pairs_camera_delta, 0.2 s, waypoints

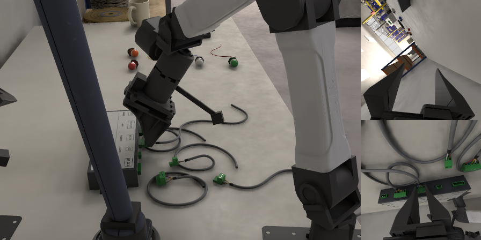R -59 39 895, -51 77 38, 7 48 -88, 19. L -354 -16 855, 17 -22 96, -75 60 27, 75. Camera 1346, -3 -88 -48

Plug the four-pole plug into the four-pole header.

R: position x=-2 y=+0 z=+0 rotation rx=+0.1 ry=-0.1 rz=+0.0 grip=-10 | L: position x=+0 y=+0 z=+0
